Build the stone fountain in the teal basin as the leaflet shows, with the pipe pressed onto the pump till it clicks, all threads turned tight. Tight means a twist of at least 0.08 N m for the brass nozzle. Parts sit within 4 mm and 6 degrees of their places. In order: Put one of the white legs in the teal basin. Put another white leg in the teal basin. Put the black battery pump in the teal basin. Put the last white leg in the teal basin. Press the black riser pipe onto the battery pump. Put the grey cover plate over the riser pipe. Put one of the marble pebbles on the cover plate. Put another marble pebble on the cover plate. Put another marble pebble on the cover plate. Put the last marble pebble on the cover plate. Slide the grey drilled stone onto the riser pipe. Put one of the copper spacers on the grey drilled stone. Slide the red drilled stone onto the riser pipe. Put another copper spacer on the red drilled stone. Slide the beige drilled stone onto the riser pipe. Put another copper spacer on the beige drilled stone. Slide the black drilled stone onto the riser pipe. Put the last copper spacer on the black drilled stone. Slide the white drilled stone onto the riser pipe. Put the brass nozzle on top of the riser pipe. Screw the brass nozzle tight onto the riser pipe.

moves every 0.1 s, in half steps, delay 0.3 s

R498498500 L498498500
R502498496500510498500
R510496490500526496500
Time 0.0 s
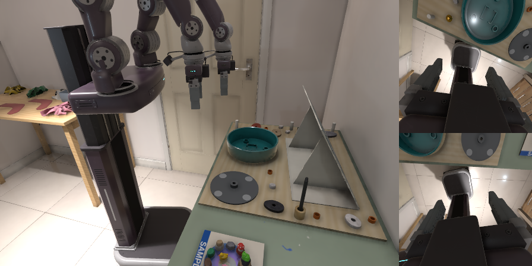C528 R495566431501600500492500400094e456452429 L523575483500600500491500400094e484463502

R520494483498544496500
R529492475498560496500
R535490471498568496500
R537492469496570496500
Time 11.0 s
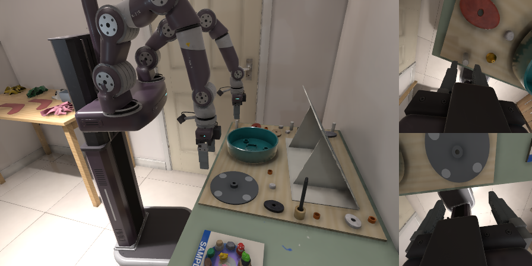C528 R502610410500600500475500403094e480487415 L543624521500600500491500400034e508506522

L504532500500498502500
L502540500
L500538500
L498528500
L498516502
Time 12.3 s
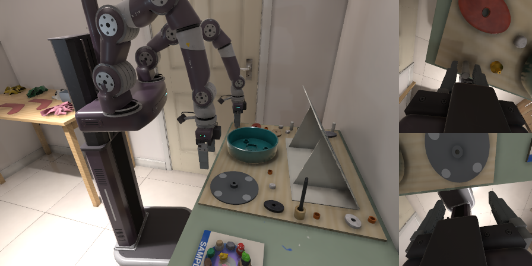C528 R502610410500600500475500403094e480487415 L544635521500600500492500400032e511515522

hold
L498476500
L498452494
L501440470
L503436442
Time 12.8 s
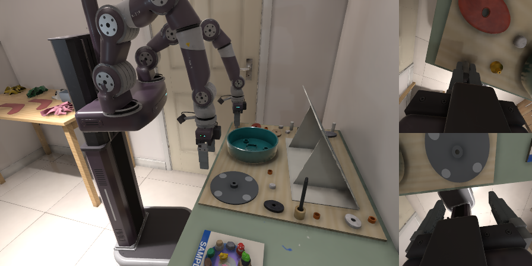C528 R502610410500600500475500403094e480487415 L544635521500600500492500400014e511515522

L506440420
L508446410
L510452406
L508458406
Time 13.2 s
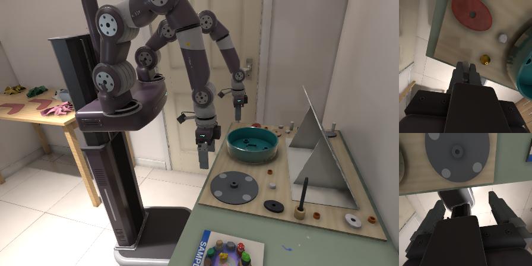C528 R502610410500600500475500403094e480487415 L544623515500600500492500400014e508506517

L508474402
L508500404
L506538424
L503568452
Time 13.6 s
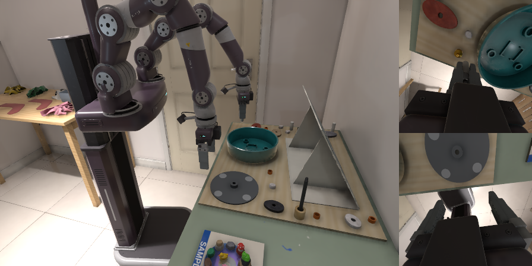C528 R502610409500600500475500403094e480487415 L546613495500600501492501400014e504501506

L501570476
L498554494
L498530500
hold
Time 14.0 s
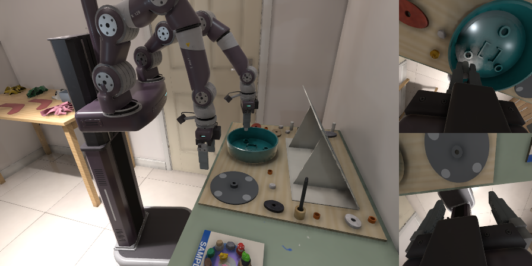C528 R502610409500600500475500403094e480487415 L548619478499600501492501400014e505509496

hold
hold
L498504502
L498508504
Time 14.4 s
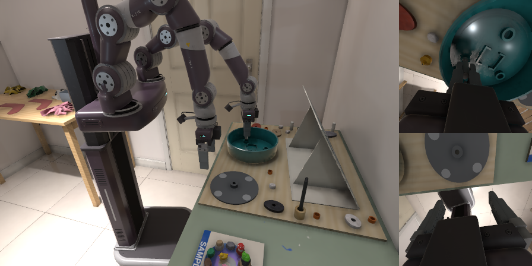C528 R502610410500600500475500403094e480487415 L548627477500600500492500400014e507515494

L498510502
L498510502
L498508502
L498508502
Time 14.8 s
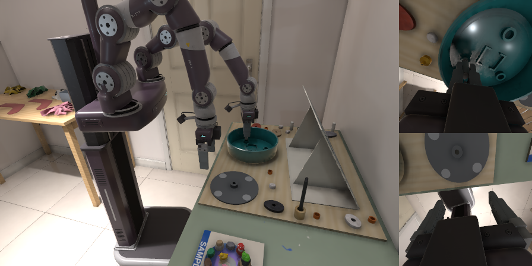C528 R502610409500600500475500403094e480487415 L548628477500600500492500400014e507516494

L498510500
L498512500
hold
hold
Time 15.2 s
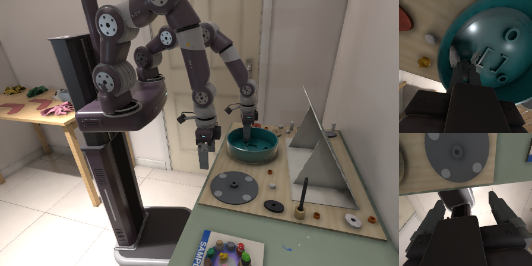C528 R502610409500600500475500403094e480487415 L548630477500600500492500400014e508518494

hold
L498498502500500500512
hold
hold
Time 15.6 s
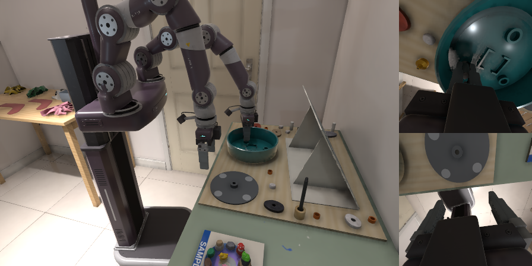C528 R502610409500600500475500403094e480487415 L548632477500600500492500400014e508519494

hold
L498494500
L498476500
L498454502
L498434502500502500500
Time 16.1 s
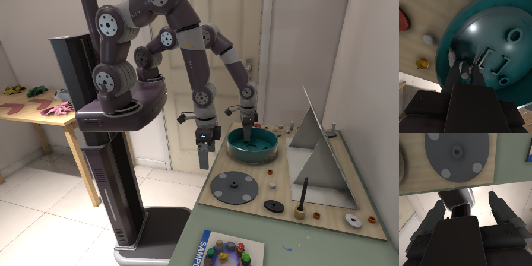C528 R502610409500600500475500403094e480487415 L548632477500600500492500400026e508519494

L492422506
L468422515500506500500
L443426527500510502500
L427436534500512502500
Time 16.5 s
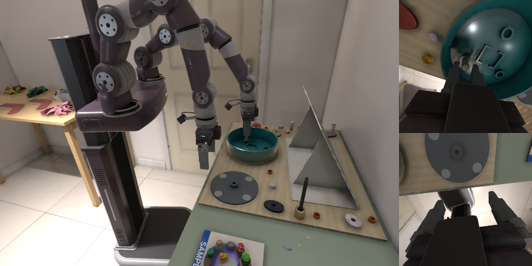C528 R502610409500600500475500403094e480487415 L548623477500600500492500400026e506512495

L417446538500512502500
L413452540500512502500
L411454542502512502500
L411458542502514502500
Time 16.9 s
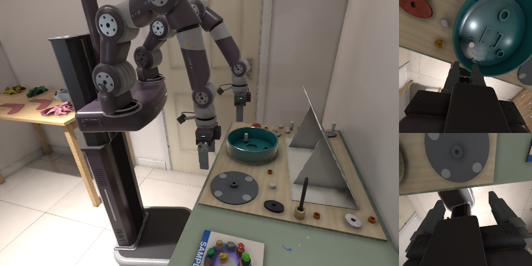C528 R502610409500600500475500403094e480487415 L538608482501600499485499401026e497495499

L411460542500514502500
L411460540500512502500
L419462538502510504500
L435470530502510504500
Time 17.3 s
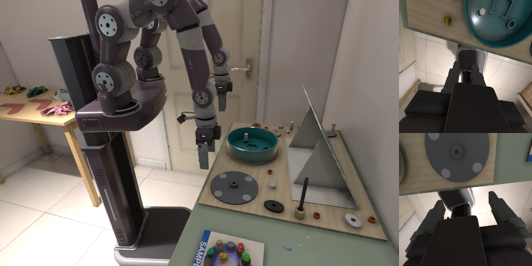C528 R502610409500600500475500403094e480487415 L519598491501600499476500403026e484481505

L451478523502508502500
L474488513
L490496504
L496500500500500502500
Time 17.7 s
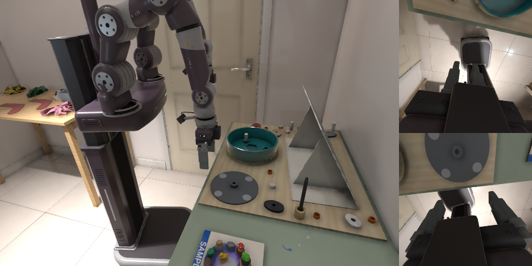C528 R502610410500600500475500403094e480487415 L503590499501600499468500405026e470472511

hold
L498500502
hold
B500502495
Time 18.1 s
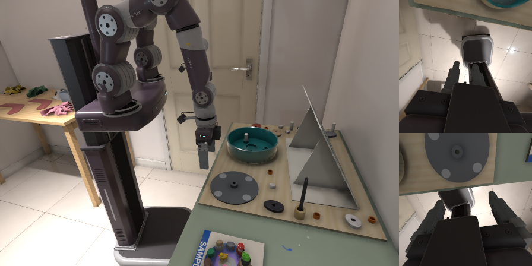C528 R502610410500600500475500403094e480487415 L500588500500600500466500406026e467470512

B500504487
B500507477
B500510468
B500513459
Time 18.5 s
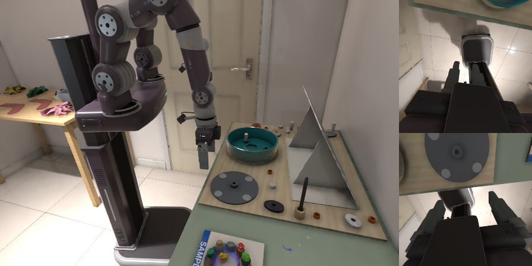C528 R502610409500600500474500403094e480487415 L500589500500600500466500406026e468470512

B500515452
B500518444
B501520438
B501522432
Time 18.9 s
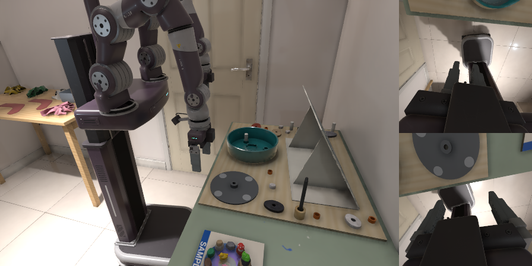C528 R496610406500600500465500406094e474487414 L502589496500600500457500410026e471470512

B501523427
B501524424
B501525422
B501525420
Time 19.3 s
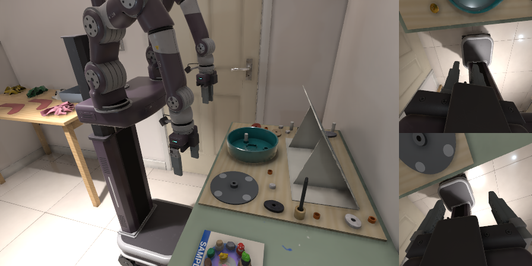C528 R482610402500600500448500414094e463487414 L506589489500600500441500419026e478470510

B501525419
B501525421
B501525423
B501523427
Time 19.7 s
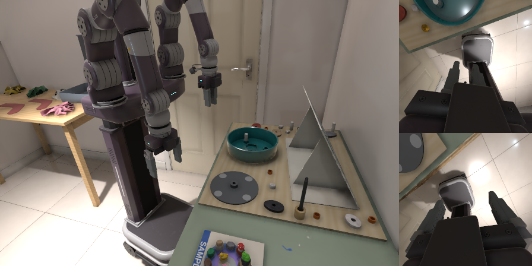C528 R465610400500600500430500429094e449487416 L508589479500600500424500435026e486470506

B501522431
B501521435
B501518442
B500515450
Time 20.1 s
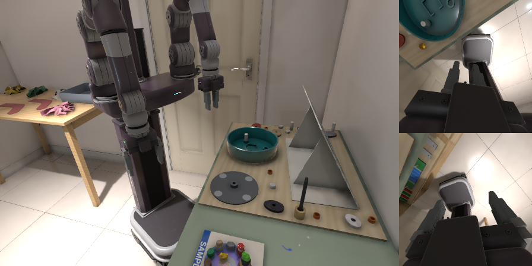C528 R448610402500600500415500447094e436487421 L508589469500600500411500455026e493470500

B500513458
B500511467
B500508475
B500505484
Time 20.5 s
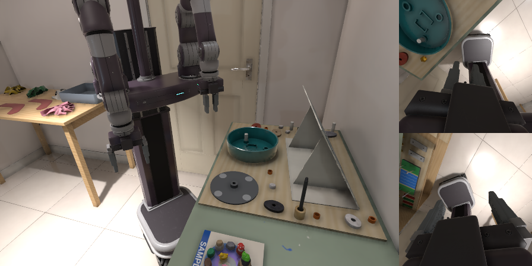C528 R435610406500600500407500464094e427487427 L507589461500600500404500472026e498470494

hold
hold
hold
L522504511496492500500 B500500500
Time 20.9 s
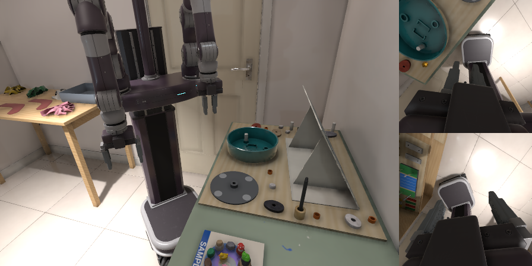C528 R430610409500600499404500471094e423487431 L506589458500600500402500480026e499470492

L547512521494484498500
L571518532492478496500
L589522536490474496500
L595522540488470496500
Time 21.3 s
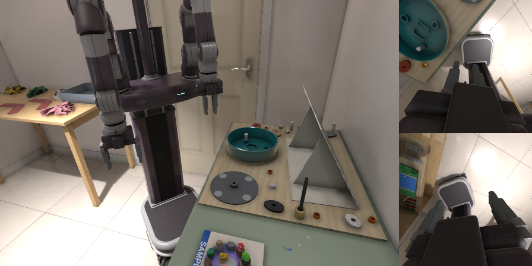C528 R429610409500600500404500471094e423487431 L507589458500600499403499478026e500470492

L597522540488470494500
L597524540488470492500
L599524542490470492500
L599524544490470490500
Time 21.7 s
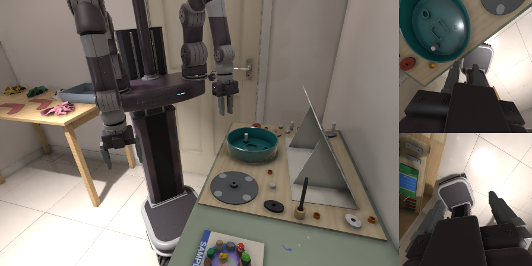C528 R430610409500600500404500471094e423487431 L525594465502600492409498459026e510472494

L599524544490470490500
L599524542490470490500
L599524542490468490500
L599524542492468490500
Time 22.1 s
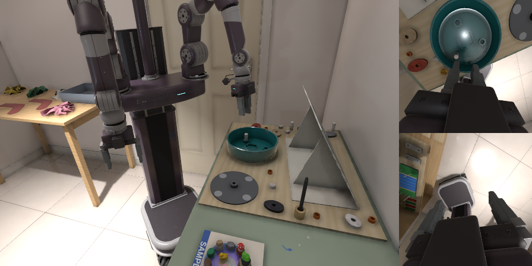C528 R430610409500600500404500471094e423487431 L547599473508598485420497440026e519479501

L601522543492470488500
L601522543492470488500
L599522544494468488500
L601522543494468486500
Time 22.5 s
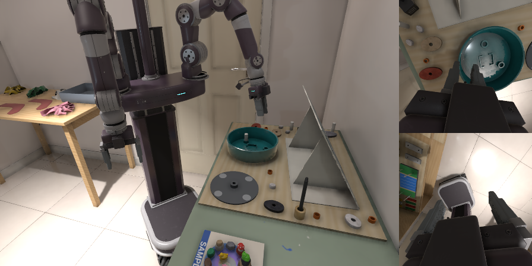C528 R430610409500600500404500471094e423487431 L568605482518596480436496423026e527489507

L603522541496470486500
L601520539498472486500
L603518535498472486500
L605518529498474488500
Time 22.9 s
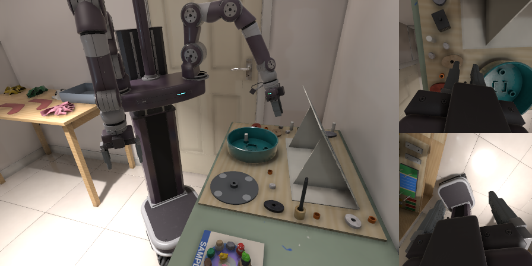C528 R430610409500600499404500471094e423487431 L591610490530594481454496411026e536499511

L603518523500478490500
L586512514500482490500
L572508508500486492500
L564504506500490494500
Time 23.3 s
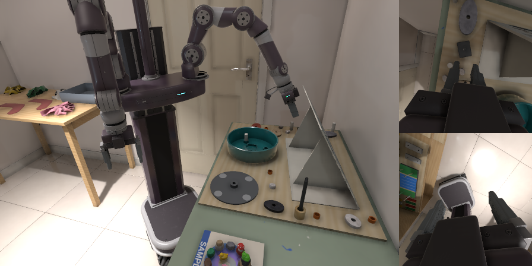C528 R430610409500600499404500471094e423487431 L613615497540591486473497404026e549507512

L554504501500492494500
L540502499
L526502497
L524500499502496498500
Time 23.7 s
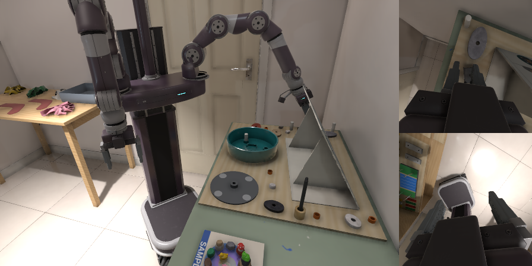C528 R430610409500600499404500471094e423487431 L630619499545589491483498401026e563511511

L526500501
L526502501504496498500
L524502499504496498500
L524500499502496498500
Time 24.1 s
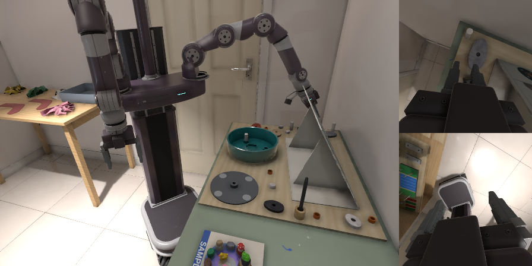C528 R430610409500600499404500471094e423487431 L637620499547588492486498401026e568514511

L542502497500496498500
L572506494500494496500
L580510492500494496500
L566508492
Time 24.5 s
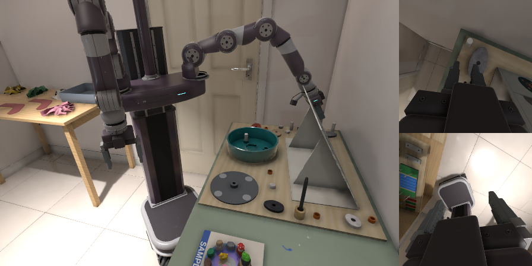C528 R430610409500600499404500471094e423487431 L643621498548588494488500401026e569518510

L540502493500498498500
L516498496
hold
hold
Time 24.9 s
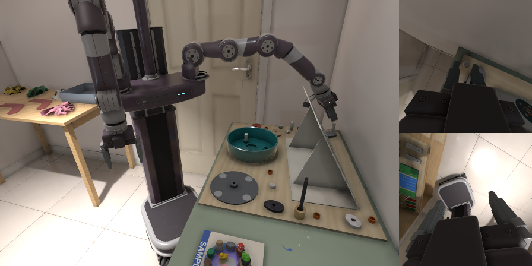C528 R430610409500600499404500471094e423487431 L659623497549587496492500400026e572536509

hold
hold
hold
L494496500
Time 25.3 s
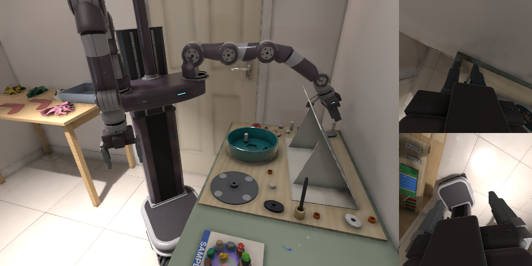C528 R430610409500600499404500471094e423487431 L661623496549587496492500400026e572540509

hold
hold
hold
L500514500
L500530498498500498500
